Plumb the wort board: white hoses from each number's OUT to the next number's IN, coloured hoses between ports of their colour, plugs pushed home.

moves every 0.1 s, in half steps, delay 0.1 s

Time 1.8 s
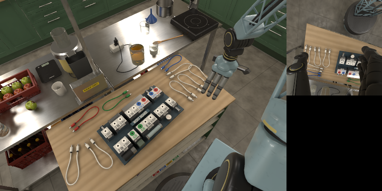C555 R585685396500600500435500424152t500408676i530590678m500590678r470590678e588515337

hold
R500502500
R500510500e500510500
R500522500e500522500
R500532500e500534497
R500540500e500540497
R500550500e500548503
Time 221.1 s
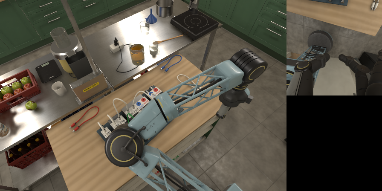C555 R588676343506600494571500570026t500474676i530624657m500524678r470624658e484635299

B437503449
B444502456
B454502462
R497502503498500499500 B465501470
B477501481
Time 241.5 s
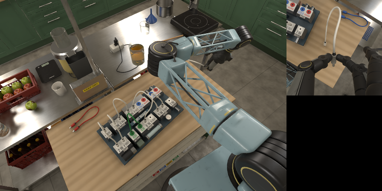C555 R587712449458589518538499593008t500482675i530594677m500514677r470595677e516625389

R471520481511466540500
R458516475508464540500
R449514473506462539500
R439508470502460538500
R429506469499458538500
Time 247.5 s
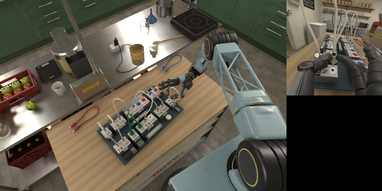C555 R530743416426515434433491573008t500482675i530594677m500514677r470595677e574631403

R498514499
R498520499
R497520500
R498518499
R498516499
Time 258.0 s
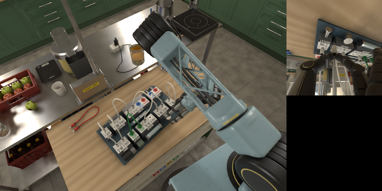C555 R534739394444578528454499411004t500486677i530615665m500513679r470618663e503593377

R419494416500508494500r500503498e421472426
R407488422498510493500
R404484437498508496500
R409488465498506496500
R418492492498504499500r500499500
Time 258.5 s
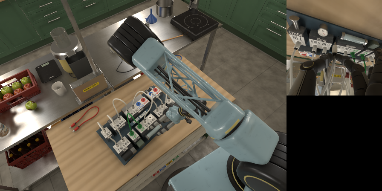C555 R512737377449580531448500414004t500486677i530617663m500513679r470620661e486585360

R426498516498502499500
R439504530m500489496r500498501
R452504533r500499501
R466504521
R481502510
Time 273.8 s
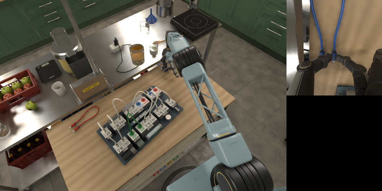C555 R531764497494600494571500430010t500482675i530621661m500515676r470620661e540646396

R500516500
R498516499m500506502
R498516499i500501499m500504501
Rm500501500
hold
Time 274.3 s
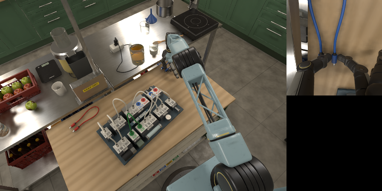C555 R530766497493600495571501430015t500480675i530625657m500519678r470625657e540647396

Rt500497501
hold
Rt500500501m500499501
Rt500503501m500496501
R498508499m500496500
Rt500505500m500495500
Rt500506497i500499501m500490496r500499501
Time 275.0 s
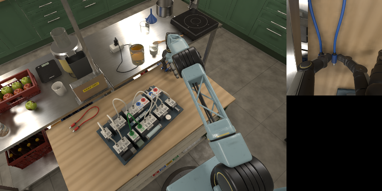C555 R530766497493600495571501430014t500481676i530625657m500518679r470625657e539647396

R500508497t500517492i500495504m500472486r500496504
Rt500528485i500493506m500457474r500493506
R501506496t500531482i500493506m500454470r500491507
Rt500531483i500492506m500455471r500490508
Ri500492506r500493505
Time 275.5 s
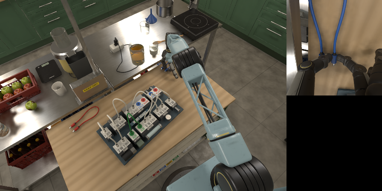C555 R530766497493600495571501430009t500483675i530619662m500515677r470617664e539647396

Rt500530484i500492506r500497502
R501502498i500492505r500498501
R501492498i500492505r500497502
R501480498r500496503
R502460494500496497500i500494503r500495503
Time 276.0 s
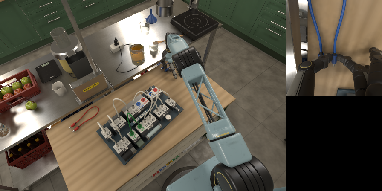C555 R530766497493600494571501430008t500484675i530606671m500516677r470608670e539646396

R507446485503492497500i500495503r500498501
R517434467504482495500i500495503r500501499e479416469
R529428453508472494500i500495502r500499500
R532424443511464491500i500498501r500497501
R533424439513458490500
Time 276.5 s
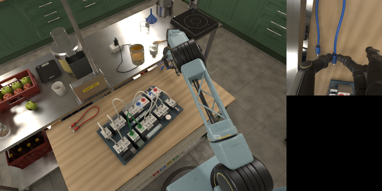C555 R534751490498600498581501441008t500484675i530598675m500516677r470604672e535623387

R533426439515454492500i500498501r500495502
R533428442516450493500i500498501r500495503
R531430445518448491500r500494503
R526436451521446494500
R520444457521446497500
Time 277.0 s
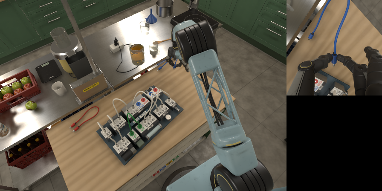C555 R543732476502599514598500480008t500484675i530597676m500516677r470597676e539593370

R518452466523446498500
R515460473521446500500
R505468481519452503500
R502476488516458506500
R499480492515462507500
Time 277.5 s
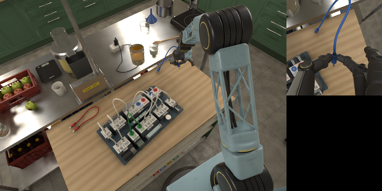C555 R546721469492595532597499526008t500484675i530597676m500516677r470595676e557578360

R496480492516460509500e593480489
R495480493517460511500e591486491
R494482495515460513500e592494496
R490482499515462513500e592502499
R487482500515462513500e592508502
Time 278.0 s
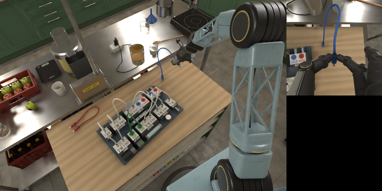C555 R544717467474588539582499558008t500484675i530597676m500516677r470595676e579575357

R483482499514462517500e589514506
R480480499513460519500e589520509
R476480501513460522500e596528513
R469472500515456526500e604540516
R460466498515454528500e605550521
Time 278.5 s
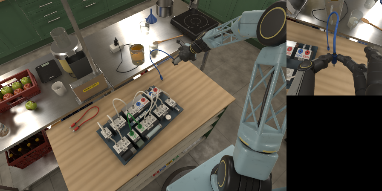C555 R539712467453580537560499580008t500484675i530597676m500516677r470595676e595578359

R448460493514452533500e596558526
R440454491513452537500e585566532
R431450486509452542500e569574539
R425448481507452542500
R418452476502452544500
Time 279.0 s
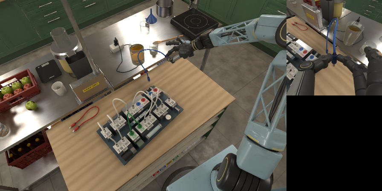C555 R525701465422559520523499597008t500484675i530597676m500516677r470595676e615591365

R415460473498452543500
R419474472495450540500
R424488470493448536500
R432508466491446532500
R441526464490444528500
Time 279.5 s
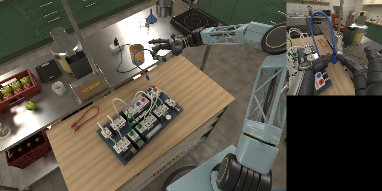C555 R502692456407528478476499597008t500484675i530597676m500516677r470595676e615619384

R453546463488442521500
R461562462489442517500
R467572462490442512500
R471580460489442509500
R474576460491448505500
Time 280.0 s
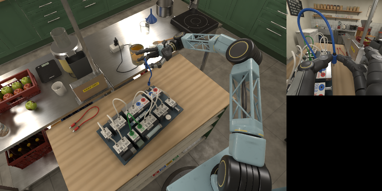C555 R493703446423512437437498577008t500484675i530597676m500516677r470595676e598644398

R475568458493458502500
R470544452496472502500
R461526441
R452514433
R450510432
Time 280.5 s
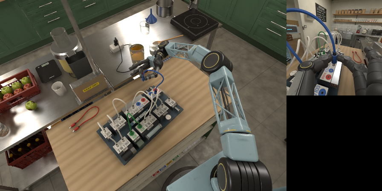C555 R485717434445506417416499555008t500484675i530597676m500516677r470595676e579662403

R455508441
R462506452
R468506460
R473506464
R482504477
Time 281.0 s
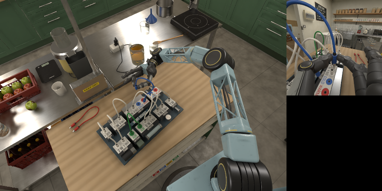C555 R474719420445506416416499555008t500484675i530597676m500516677r470595676e579656402

hold
R500500500
hold
hold
hold
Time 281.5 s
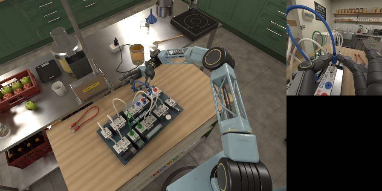C555 R472719417445506417416499555008t500484675i530597676m500516677r470595676e579655402

hold
hold
hold
hold
hold
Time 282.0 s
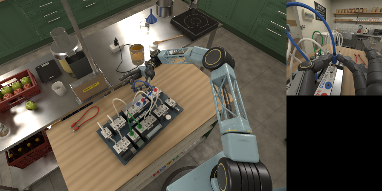C555 R472719417445506417416499555008t500484675i530597676m500516677r470595676e579655402

hold
hold
hold
hold
hold
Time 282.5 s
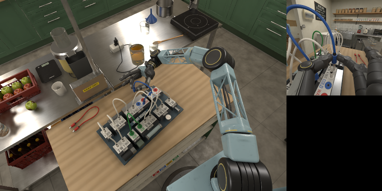C555 R472719417445506417416499555008t500484675i530597676m500516677r470595676e579655402

hold
hold
hold
hold
hold
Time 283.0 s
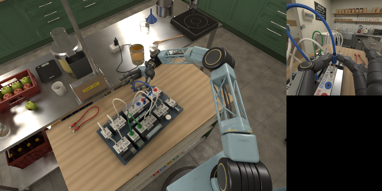C555 R472719417445506417416499555008t500484675i530597676m500516677r470595676e579655402

hold
R499514502501498498500
R499530502500496497500
R499548502
R500554500
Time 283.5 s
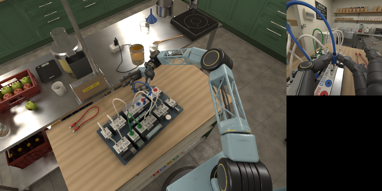C555 R472725418447507415415500553008t500484675i530597676m500516677r470595676e576659403

R504558498503500500500
R504558493504500498500
R506556487507500498500
R510550482508500496500
R514542480511500496500
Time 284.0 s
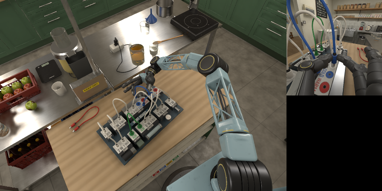C555 R473738416447510416415499553008t500484675i530597676m500516677r470595676e575666403

R513534482511500496500
R507518488
hold
R500498500501500498500
hold
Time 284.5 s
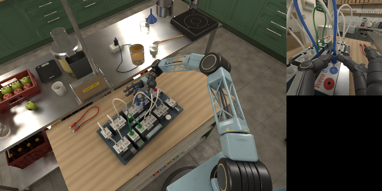C555 R475744413447516416415498553008t500484675i530597676m500516677r470595676e577664403

R500500500
R500508500
R499514502
R499520502500502500500
R499520502
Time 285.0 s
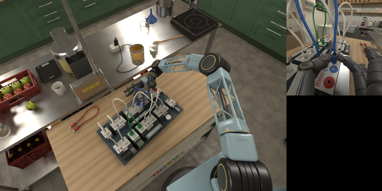C555 R475746413447516417415498553008t500484675i530597676m500516677r470595676e576666403

R500518500
R500514500
R500512500
R502510501
R500510503501500498500
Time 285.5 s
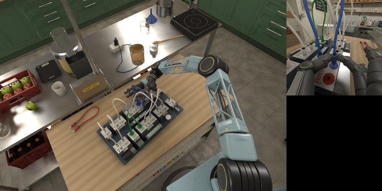C555 R475750413447516417416498554008t500484675i530597676m500516677r470595676e576669403

R500510503505500497500
R500510503511500493500
R502514501515500492500
R500520500512500495500
R502524501
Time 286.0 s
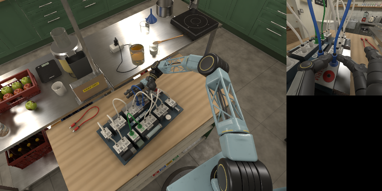C555 R475752413448524418415498553008t500484675i530597676m500516677r470595676e575665403

R500532503
R500538503
R500530500
hold
R498512496
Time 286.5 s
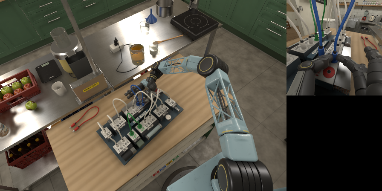C555 R476756415447525419416497554002t500487673i530597676m500512676r470595676e574667403

R496494489t500522488m500460475
R495492491501500498500
R494494492m500458472
hold
hold
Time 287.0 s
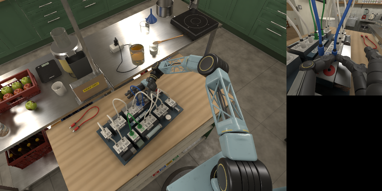C555 R476756415447526419416498554000t500491672i530597676m500512676r470595676e575666403

hold
R495498491t500511495m500477489
R496500492t500499500m500499500
R497500495m500501500
R500496500t500499500
R510488513t500499500m500501500
R519478527t500499500m500501500
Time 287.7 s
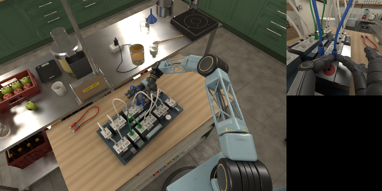C555 R476755415448526419416498554001t500489672i530597676m500513676r470595676e575667403

R531468519502500501500t500494501i500505497m500505500r500505497
R534462497503500503500t500487503i500516491m500510501r500517491
R535456477504498501500t500486503i500517490m500510501r500517490
R532458472506498502500t500488503i500516489m500508501r500516490
R519472471i500512491r500511491
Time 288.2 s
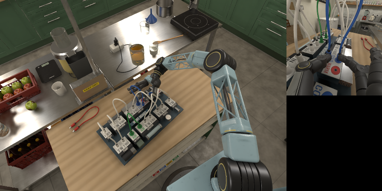C555 R484746415448527419416495553024t500476675i530613667m500524677r470612667e583656402

R508486475t500496501i500511491r500512491
R500496484r500509493
Rt500498500
Ri500502498r500502498
hold
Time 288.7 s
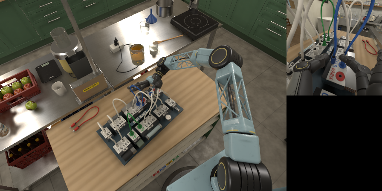C555 R485744411447528420415494553029t500472676i530623658m500525678r470624657e586653402

R498500499t500501500i500501499m500499500
R494502492t500504500m500496500
R490504487500500503500
R489504483t500504500m500496500
R492504485t500504500m500496500
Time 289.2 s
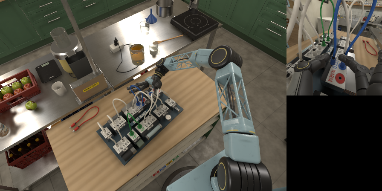C555 R483744409447527419415493553023t500475676i530624657m500522678r470621660e585653402

R495502491t500504500m500496500
Rt500504500m500496500
Rt500504500m500496500
R500500500t500504500m500496500
Rt500504500m500496500
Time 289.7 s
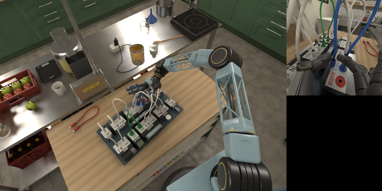C555 R483745408447527419416493553012t500481675i530624657m500516678r470621660e585653402

Rt500504500m500496500
Rt500504500m500496500
Rt500504500m500496500
Rt500499500m500495500
R500498500t500501499m500498499
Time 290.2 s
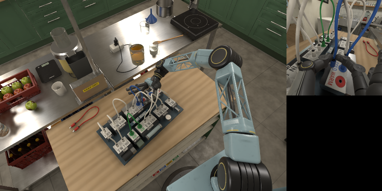C555 R483745408447527419416493553006t500484676i530624657m500513678r470621660e585653402

R500492506t500512495i500497503m500483492r500501499
R504486514500498500500t500523489i500493506m500468482r500498502
R513486532498496499500t500531484m500458472r500494505
R520488551498496499500i500492506m500457472r500492506
R533492572498498496500t500530484i500492506r500492506
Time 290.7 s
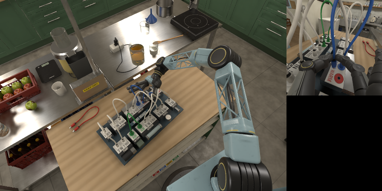C555 R485742414449527418414494551003t500485675i530617663m500511677r470616664e584654402

R543490583497502495500t500531482i500492506m500454469r500493505
R544490579497504495500i500492505r500493504
R538492566498504496500i500492505r500494504
R526502543i500492505r500495503
R515510526i500492505r500494503
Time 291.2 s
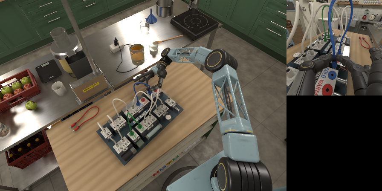C555 R495741432448528419415498553003t500485675i530606671m500511677r470606671e582660403

R507510511i500492504r500496502
Rr500496502
Rr500496502
Ri500496501r500496502
Ri500497501
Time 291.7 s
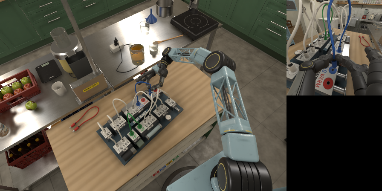C555 R496742433448528419415498553003t500485675i530597675m500511677r470599675e581662403

R503504497r500497501
R507510495
R508512494r500497501
R504512495
R500510497
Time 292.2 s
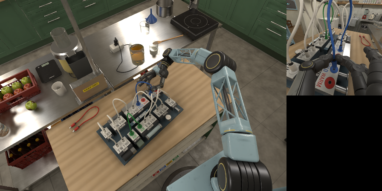C555 R497744432448528419415498553003t500485675i530595676m500511677r470596676e582663403

R498510499498500499500
R499508502497500497500
R496506505495500496500
R495506506
R495510506497500497500
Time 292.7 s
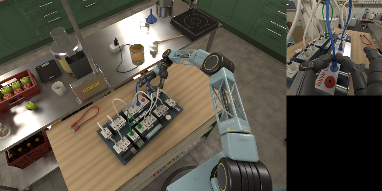C555 R497746432449527418415501553003t500485675i530595676m500511677r470595676e581665403

R497518503
R499524502
R500528500
R501530498498500499500
R500536497498500499500
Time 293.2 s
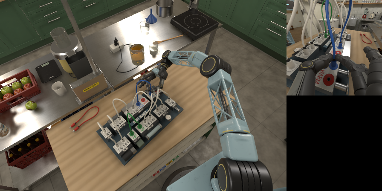C555 R496749433449526418415502553003t500485675i530595676m500512677r470595676e579669403

R500534500
hold
hold
R500522500
R500512500
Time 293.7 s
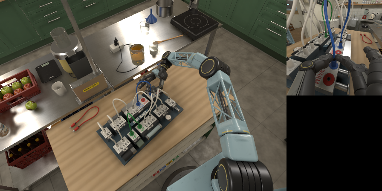C555 R496750433449525418415502553003t500485675i530595676m500512677r470595676e578671403

R500502500
R500494500
R500494500
hold
hold
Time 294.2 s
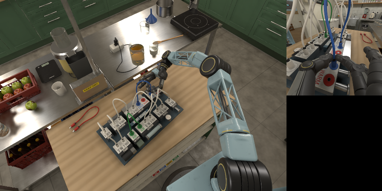C555 R496749433449526418415503553003t500485675i530595676m500512677r470595676e579669403

R502498501t500528485i500503499m500458473r500502499
R502500501t500513493i500513493m500477487r500514493
R500500503t500496499i500524486m500502498r500523486
R503500505t500489501i500521487m500512501r500522486
R510496513t500488501i500516489m500514501r500516489
R518494525i500510492r500510492
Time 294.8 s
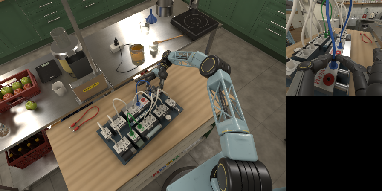C555 R497749434449526418415502553018t500478675i530618662m500520677r470619662e578670403

R526490543t500496501m500505501
R533482557503500500500m500501500
R537460562512500492500m500499500r500503497
R533434557523500485500t500501500e503442500
R526410550532498480500e512402495
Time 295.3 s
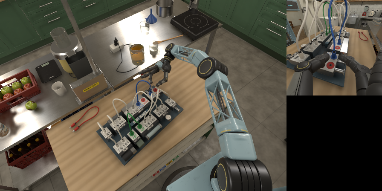C555 R505741448450535420416502554027t500474676i530625657m500524678r470622659e576668403

R520402545538496477500
R512400544542494475500r500504496
R503398537545492475500
R497398531545490475500
R485396527547484475500
